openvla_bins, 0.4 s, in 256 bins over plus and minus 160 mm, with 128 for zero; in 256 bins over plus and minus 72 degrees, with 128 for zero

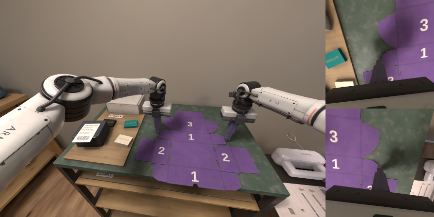R 326 142 609, 0 82 57, 99 9 -13, 0. L -26 117 645, 0 82 57, 99 9 -12, 0. Base. Camera 1374, 0 -82 -57

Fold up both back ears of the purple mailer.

125 136 135 128 125 127 0 132 137 134 128 126 126 0 128 128 128
